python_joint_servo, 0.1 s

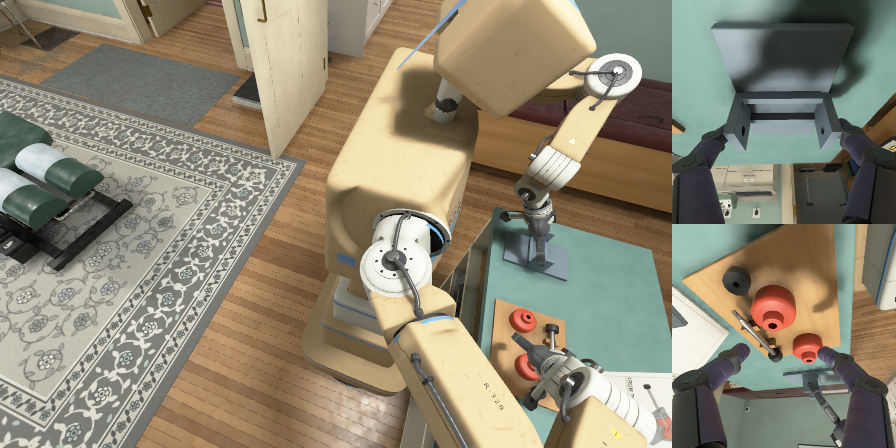R joints 107 53 -123 123 -36 -3 -1, 374 -189 947, 21 49 -85, -92 40 1, 72, tips 0 -45 146, 0 44 147. L joints 102 4 -120 121 -73 -33 118, 394 131 915, 52 0 -86, -1 100 0, 102, tips 0 60 146, 0 -59 147. Torso joints 533. Base. Camera 8 -492 1656, -19 54 -82, 93 35 2
right.servo_j([1.860, 0.923, -2.144, 2.154, -0.626, -0.050, -0.014])
right.gripper.move(0.072)
right.move_thumb(0.000, -0.045, 0.146)
right.move_index(0.000, 0.044, 0.147)
left.servo_j([1.788, 0.076, -2.101, 2.116, -1.269, -0.577, 2.053])
left.gripper.move(0.102)
left.move_thumb(0.000, 0.060, 0.146)
left.move_index(0.000, -0.059, 0.147)
torso.move(0.533)
base.move(0.000, 0.000, 0.000)

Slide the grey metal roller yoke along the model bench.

right.servo_j([1.851, 0.946, -2.145, 2.160, -0.625, -0.101, 0.028])
left.servo_j([1.801, 0.077, -2.092, 2.133, -1.279, -0.566, 2.068])
left.gripper.move(0.114)
left.move_thumb(0.000, 0.068, 0.146)
left.move_index(0.000, -0.068, 0.147)
